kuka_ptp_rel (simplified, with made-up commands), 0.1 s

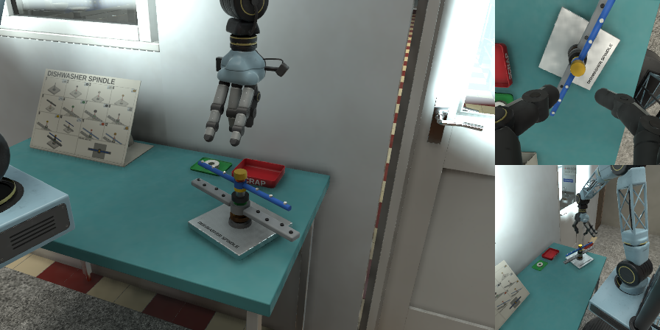R joints 15 16 -12 113 4 52 138, 570 -236 302, 0 0 -100, -97 -24 0, 43, tips 0 -35 176, 30 122 159, 0 32 178, -30 122 159. Torso joints 520. Camera -197 -793 669, 73 52 -45, 58 -81 1

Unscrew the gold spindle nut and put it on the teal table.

PTP_REL {A1 -0.06, A2 0.16, A3 -0.04, A4 0.14, A5 0.04, A6 -0.29, A7 0.25}
GRIP(42.9)
